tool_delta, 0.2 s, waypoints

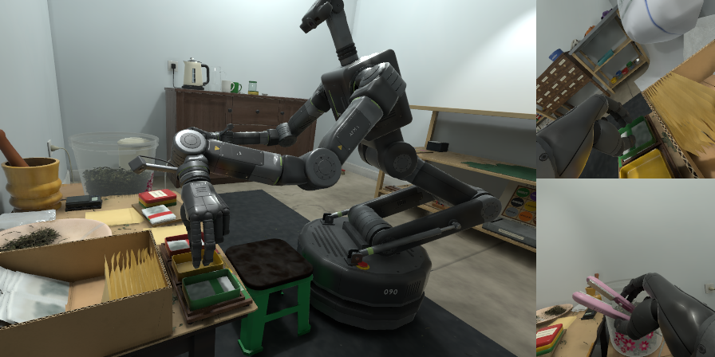R -327 218 1183, -36 42 -83, -79 -61 3, 36, tips 14 20 124, 24 72 126, 6 70 125, -10 41 61, -22 40 55. L -105 291 464, 10 97 -21, -47 23 85, 21, tips 15 -29 125, 24 -65 126, 6 -65 125, -10 -40 66, -21 -39 59. Base. Camera 379, 2 28 96, 100 -8 0

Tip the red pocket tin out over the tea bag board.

R500500500500500500485t501505500i500498500m500498499r500500500l500500500 L500500500500500500500t500500500i500501500m500501500r500500500l500500500 B500500500
